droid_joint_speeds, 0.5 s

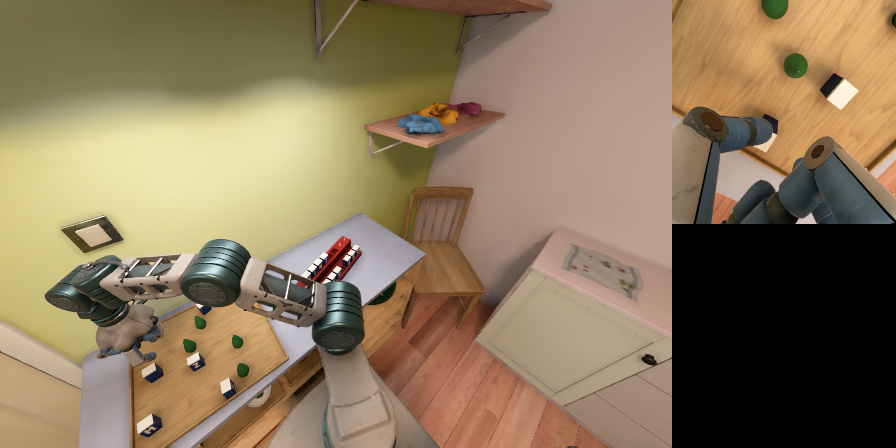R joints 24 -75 49 58 1 74 -118, 533 321 943, 0 -1 -100, -98 21 0, 32, tips 0 -26 158, -23 0 98, 0 24 158, -21 0 125. Torso joints 593. Base. Camera 6 108 1578, 61 -50 -62, -64 -77 0

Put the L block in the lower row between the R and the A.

[-0.23, 0.17, 0.23, -0.13, 0.00, -0.09, -0.36, 0.80, 0.000, 0.000, 0.000, 0.000, 0.000, 0.000, 0.000, 0.000, 0.000, 0.000, 0.000, 0.000, 0.000, 0.000, 0.000, 0.000]
